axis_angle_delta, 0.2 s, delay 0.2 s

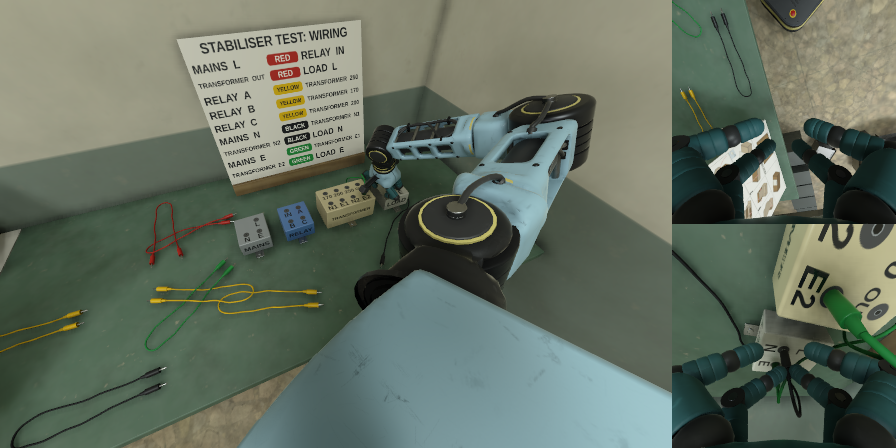R 280 -642 80, 1 -39 -92, 96 -25 11, 33, tips 19 -24 109, 19 24 109, -19 12 128, -19 -4 125. L 457 336 330, 0 0 -100, -67 74 0, 32, tips 19 24 109, 19 -24 109, -19 -17 131, -19 16 131. Base. Head -57 50. Camera 90 -58 618, 35 -54 -77, -84 -54 0

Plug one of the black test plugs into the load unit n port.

right position: 0.1 -0.2 -1.0; rotation: 0.96 0.28 0.06 1.7; index: 0.0 0.0 0.0; middle: 0.0 -1.8 -0.7; ring: 0.0 1.2 -0.6
left position: 0.1 -0.3 0.1; rotation: 0.78 0.62 -0.06 0.2; gripper: 3.2; thumb: 0.0 0.0 0.0; index: 0.0 0.0 0.0; ring: 0.0 0.0 0.0
base: 0.0 0.0 0.0
